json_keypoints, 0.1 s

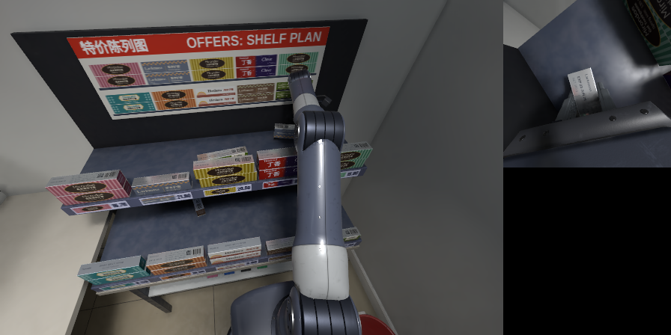R 676 -215 329, -5 -32 -95, -96 26 -4, 37. Base. Head -10 46. Camera 22 138 840, 69 -12 -72, -17 -99 0
{"arm": {"points": [682.4, -176.8, 442.5, 703.7, -222.4, 329.9, 648.6, -207.3, 327.9]}, "base": [0.0, 0.0, 0.000], "head": [-0.170, 0.799]}

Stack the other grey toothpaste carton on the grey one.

{"arm": {"points": [665.1, -128.3, 458.4, 680.9, -172.5, 345.5, 639.0, -150.7, 341.0]}, "base": [0.0, 0.1, 0.000]}
